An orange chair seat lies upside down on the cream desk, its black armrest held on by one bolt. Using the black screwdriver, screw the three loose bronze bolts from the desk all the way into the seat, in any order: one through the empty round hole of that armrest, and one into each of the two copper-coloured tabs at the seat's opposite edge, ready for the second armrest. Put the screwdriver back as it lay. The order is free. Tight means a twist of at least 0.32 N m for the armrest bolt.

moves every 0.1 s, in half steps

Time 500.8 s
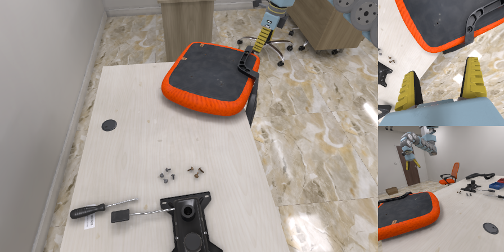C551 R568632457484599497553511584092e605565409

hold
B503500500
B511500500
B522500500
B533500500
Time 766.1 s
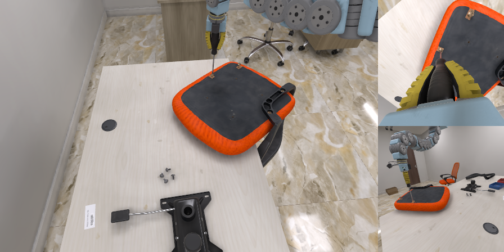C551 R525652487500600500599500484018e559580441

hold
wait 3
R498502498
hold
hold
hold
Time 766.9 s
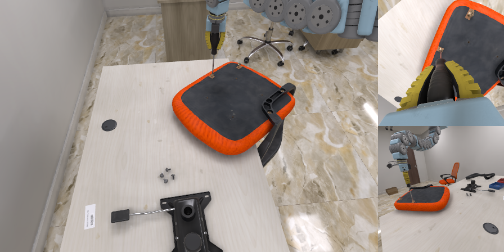C551 R525652487500600500599500484018e558579441

hold
R500500498
hold
R498502500
hold
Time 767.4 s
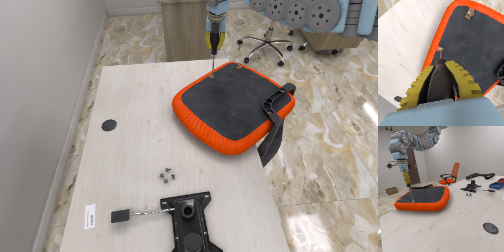C551 R525652487501600500599499484018e558579442

R500502498500502502500
R500504498500514502500
R498504500500520500500
R498504500500490500500
R500504500500460502500
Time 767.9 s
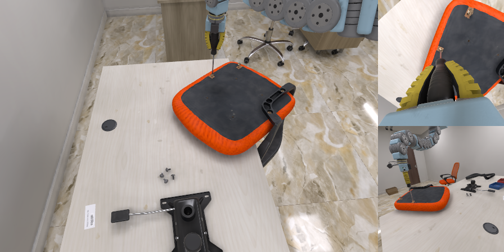C551 R525652487501600500599499486018e558579442

R502502500500480502500
R500498500500512500500
R500500500500516500500
hold
hold
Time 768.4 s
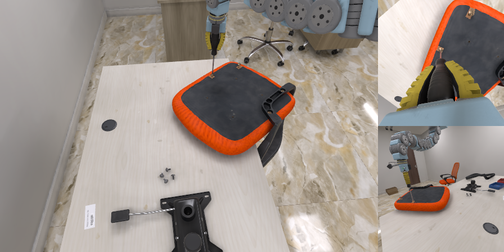C551 R525653487500600500599500484018e559580441

R498498500
hold
hold
R500502500
R500504500500508500500
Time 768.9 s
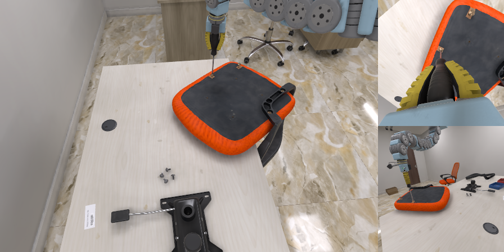C551 R525653487500600500599500484018e558579442

R502504500500546500500
R502504500500588500500
R502504498500606500500
R502504500500608500500
R504504500500608500500
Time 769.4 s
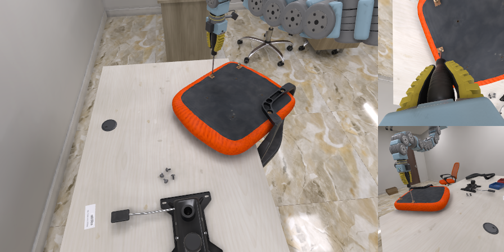C551 R525653487499600500552500415018e558582440

R504504500500610500500
R504504498500610498500
R502504498500608498500
R502504500498608498500
R502504500498610500500
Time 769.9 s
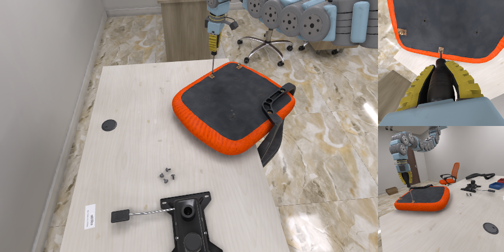C551 R525653488499600500452500412018e557582440

R504504498500610498500
R502504496500608498500
R502504498498608498500
R502504498498608500500
R502504498500610500500
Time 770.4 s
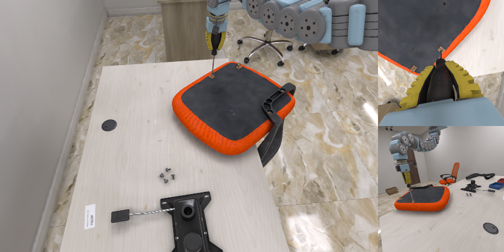C551 R526653487500600501400500498018e556583439

R502504498500610500500
R502504498498598500500
R502504498498570500500
R500504498500546498500
R500504498500538498500
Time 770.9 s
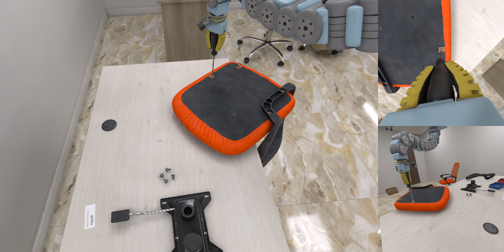C551 R526653487500600500421500561018e555582439

R502504498500536500500
R502504498500536500500
R502504498498536500500
R502504498498536500500e494490499
R502504498500536500500
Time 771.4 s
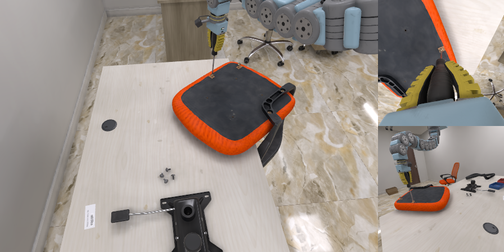C551 R526653487499600500450499587018e555581438

R500504498500536498500
R500504500498536498500
R502504498500536500500
R502504496500538500500
R500504498500558500500
